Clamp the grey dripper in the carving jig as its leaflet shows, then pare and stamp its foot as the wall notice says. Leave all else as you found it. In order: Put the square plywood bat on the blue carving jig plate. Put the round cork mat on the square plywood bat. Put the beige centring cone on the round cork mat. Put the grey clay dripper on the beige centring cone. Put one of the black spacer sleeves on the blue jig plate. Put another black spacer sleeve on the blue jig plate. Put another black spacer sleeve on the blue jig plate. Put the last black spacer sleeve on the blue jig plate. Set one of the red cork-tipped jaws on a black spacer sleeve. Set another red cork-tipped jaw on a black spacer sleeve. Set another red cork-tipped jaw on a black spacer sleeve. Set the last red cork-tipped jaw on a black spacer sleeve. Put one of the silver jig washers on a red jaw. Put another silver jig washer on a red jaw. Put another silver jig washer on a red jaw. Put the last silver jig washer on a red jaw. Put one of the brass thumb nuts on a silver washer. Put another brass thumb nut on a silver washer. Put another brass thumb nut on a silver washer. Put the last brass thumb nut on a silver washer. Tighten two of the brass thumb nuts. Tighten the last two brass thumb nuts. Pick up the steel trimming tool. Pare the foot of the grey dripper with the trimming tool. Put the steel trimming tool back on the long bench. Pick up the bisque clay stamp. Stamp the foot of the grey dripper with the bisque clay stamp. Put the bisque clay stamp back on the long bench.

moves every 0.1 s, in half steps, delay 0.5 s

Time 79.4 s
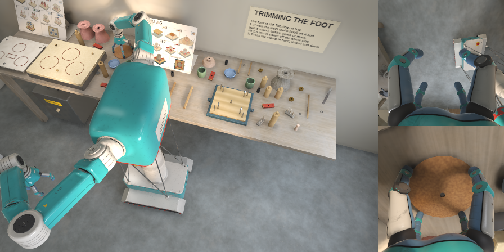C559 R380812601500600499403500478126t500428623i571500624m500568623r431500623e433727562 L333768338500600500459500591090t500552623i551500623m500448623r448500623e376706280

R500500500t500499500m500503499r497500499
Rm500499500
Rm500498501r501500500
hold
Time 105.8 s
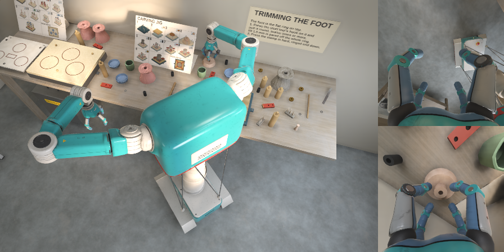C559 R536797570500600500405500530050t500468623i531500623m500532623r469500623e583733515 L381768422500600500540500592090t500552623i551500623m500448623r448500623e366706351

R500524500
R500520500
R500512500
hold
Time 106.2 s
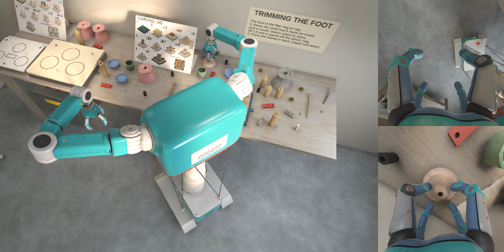C559 R536801571500600500405500530050t500468623i531500623m500532623r469500623e581734515 L380768422500600500540500592090t500552623i551500623m500448623r448500623e366706351

hold
hold
Rt500509500i492500500m500492500r508500500
Rt500512500i489500500m500489500r511500500
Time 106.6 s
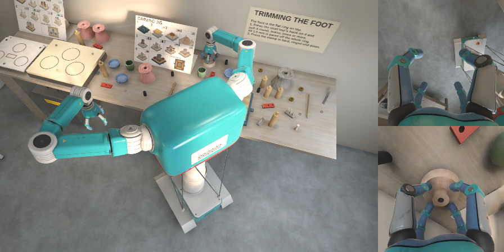C559 R536807571500600500405500530050t500468623i531500623m500532623r469500623e580738515 L380768422500600500540500592090t500552623i551500623m500448623r448500623e366706351

Rt500513500i489500500m500489500r512500500
Ri489500500m500488500r511500500
Rt500501500i495500500m500495500r505500500
Rt500503499i498500499m500498499r503500499
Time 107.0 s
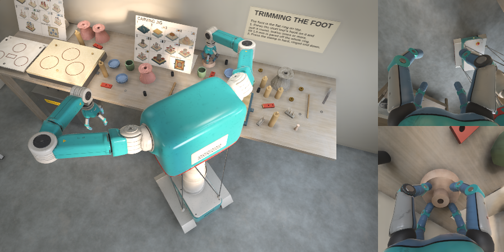C559 R536807571500600500405500530048t500469623i530500623m500531623r470500623e580738515 L380768422500600500540500592090t500552623i551500623m500448623r448500623e366706351

Rt500508496i492500495m500492495r509500495
Rt500513494i486500493m500486493r515500492
Rt500513494i483500492m500484492r517500491
Ri484500493r516500492
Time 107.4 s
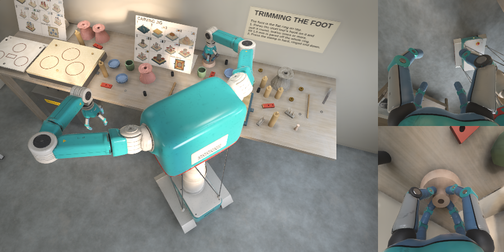C559 R536807571500600500405500530028t500479624i521500624m500521624r479500624e580738515 L380768422500600500540500592090t500552623i551500623m500448623r448500623e366706351

hold
Ri485500493
hold
R502484498
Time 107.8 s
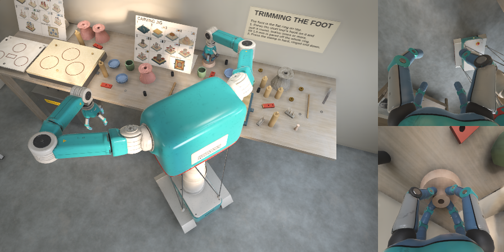C559 R536807571500600500405500530026t500481623i520500623m500520623r480500623e580738515 L380768422500600500540500592090t500552623i551500623m500448623r448500623e366706351

R502464498
R500434498
R500408498
R500388498
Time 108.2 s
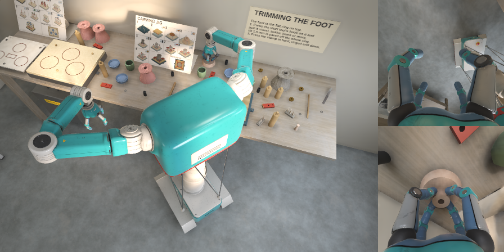C559 R536807571500600500405500530026t500481623i520500622m500520622r480500623e580738515 L380768422500600500540500592090t500552623i551500623m500448623r448500623e366706351

R501376496
R498378477
R494390448e530444492
R490418416
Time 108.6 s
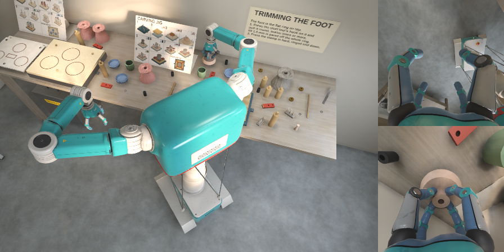C559 R536798571500600500405500530026t500481623i520500623m500520622r480500623e581735515 L380768422500600500540500592090t500552623i551500623m500448623r448500623e366706351

R485450391
R482476378
R483490374
R481492372
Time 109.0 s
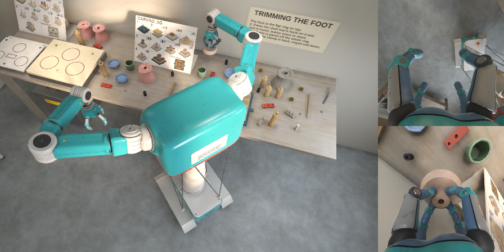C559 R535773568500600500405500530026t500481623i520500623m500520622r480500623e584724515 L380768422500600500540500592090t500552623i551500623m500448623r448500623e366706351

R481494372
R482494376
R483494382
R486494399
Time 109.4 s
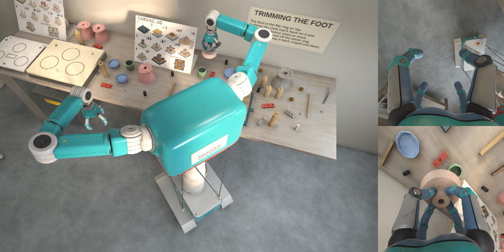C559 R532764545500600501405500530026t500481623i520500623m500520622r480500623e594717511 L381768422500600500540500592090t500552623i551500623m500448623r448500623e366706351

R489494424
R493496454
R496496479
R499496494498500500500
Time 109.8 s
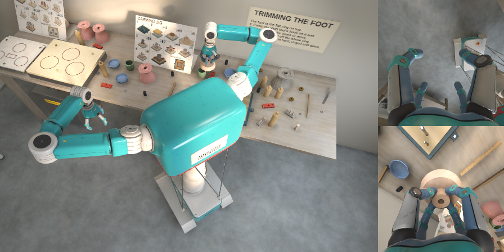C559 R528763519500600501405500530026t500481623i520500623m500520622r480500623e599715508 L380768422500600500540500592090t500552623i551500623m500448623r448500623e366706351

hold
hold
B499500496
B495500484
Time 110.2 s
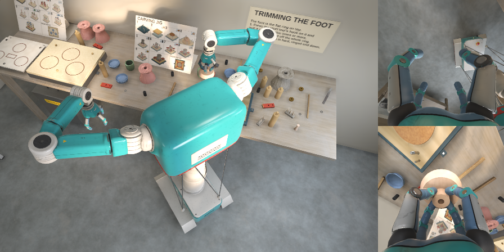C559 R526762505500600501405500530026t500481623i520500623m500520622r480500623e598714509 L380768422500600500540500592090t500552623i551500623m500448623r448500623e366706351

B491500466
R505496495 L505496497 B486500450
L502496500 B483499439
B481497430
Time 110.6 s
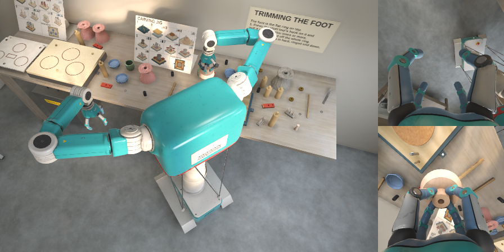C559 R526762505500600500405500530026t500481623i520500623m500520622r480500623e598714509 L381768422500600500540500592090t500552623i551500623m500448623r448500623e366706351

L500498502 B481496425
R502496500500502500500 B482495424
B485493429
B488492439
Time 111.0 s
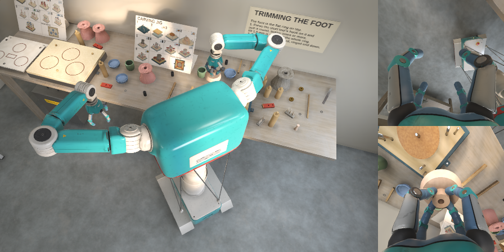C559 R537762498500600500408500539026t500481623i520500623m500520622r480500623e607714498 L385768429500600500549500587090t500552623i551500623m500448623r448500623e364706358

B492491457
R496496499
R498496502500498500500 L498498498
R498498502 L498498498
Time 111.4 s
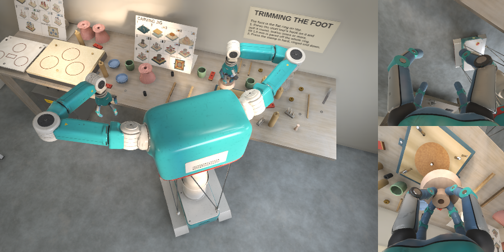C559 R559762483500600500417500556026t500481623i520500623m500520622r480500623e629714466 L396768443500600500564500577090t500552623i551500623m500448623r448500623e362706379

hold
R499494496
hold
hold
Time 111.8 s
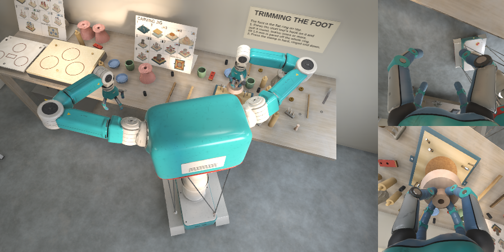C559 R565763478500600500421500561026t500481623i520500623m500520622r480500623e634714456 L400768450500600500569500572090t500552623i551500623m500448623r448500623e362706388

Ri484499493r515499493
Ri484499493r515499493
Ri485499493r515499493
R500498500500506500500i485499493r515499493 B500500500
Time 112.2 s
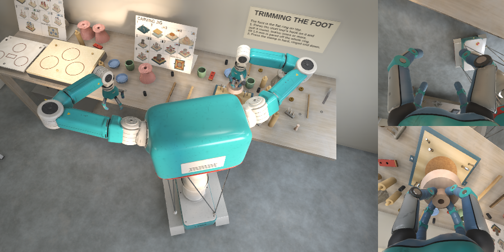C559 R565762478500600500421500561026t500481623i520500623m500520622r480500623e634714456 L400768450500600500569500572090t500552623i551500623m500448623r448500623e362706388

R500502500500522500500i484499493r515499493
R499516504500538500500i484499493r515499493
R500540502500550500500i484499493r515499493
R502562502500552500500i484499492m500486494r515499493
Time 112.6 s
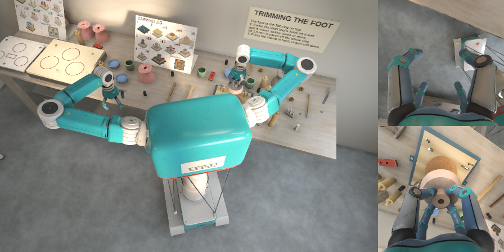C559 R565762478500600500421500561026t500481623i519500623m500520622r480500623e634714456 L400768450500600500569500572090t500552623i551500623m500448623r448500623e362706388

R500578502500536502500i484499492r515499493
R500578502500518502500i484499492r515499493
R500566498i484499492r515499493
R498546498502502500500i484499492r515499493
